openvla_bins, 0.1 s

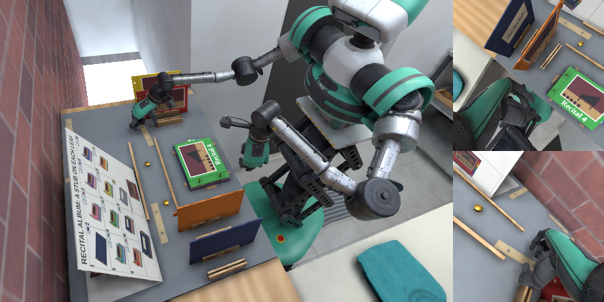R -335 -91 1153, -10 65 75, -87 31 -39, 19, tips 17 23 107, 17 70 108, 6 44 75, -10 40 66, -21 39 59. L 56 16 905, -17 3 99, -2 -100 3, 10, tips 15 -35 124, 24 -59 126, 6 -59 125, -10 -41 66, -21 -39 60. Base. Camera 868, 11 -66 -74

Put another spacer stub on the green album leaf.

127 132 133 127 128 128 51 128 128 128 128 128 128 128 128 128 128 128 128 128 128 128 128 128 128 128 128 128 26 128 128 128 128 128 128 128 128 128 128 128 128 128 128 128 128 128 128
